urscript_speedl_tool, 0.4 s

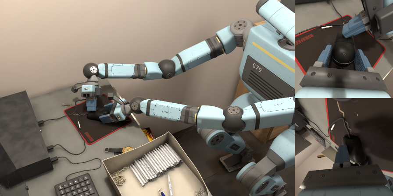R -239 960 986, 3 69 -72, 31 68 66, 0. L -174 979 972, -87 48 16, 18 0 98, 64. Camera 1009, 1 67 74, 100 -2 0

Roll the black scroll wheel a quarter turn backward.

speedl(in_tool([-0.008, 0.000, 0.000, 0.00, 0.00, 0.00]), a=5) # right
rq_move(255) # right
speedl(in_tool([0.000, 0.000, 0.000, 0.00, 0.00, 0.00]), a=5) # left
rq_move(109) # left
